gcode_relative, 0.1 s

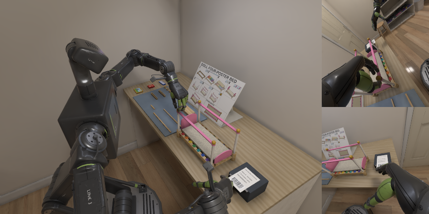R 448 -287 180, -25 71 -66, 97 18 -18, 96, tips 15 -12 123, 21 106 124, 4 106 125, -13 107 122, -28 104 102. L 407 153 214, 2 -4 -100, -45 89 -4, 25, tips 15 -27 125, 24 -66 126, 6 -66 125, -9 -40 66, -22 -39 59. Base. Camera 271 -718 839, 4 82 -57, 99 -10 -7

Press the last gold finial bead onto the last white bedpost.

T2 G91 G1 X0.9 Y0.5 Z9.5 A0.0 B0.0 C0.0 S30.4
T2 M100 (thumb) 0.1 4.9 0.0
T2 M100 (index) 0.0 -6.1 0.0
T2 M100 (middle) 0.0 -5.0 0.0
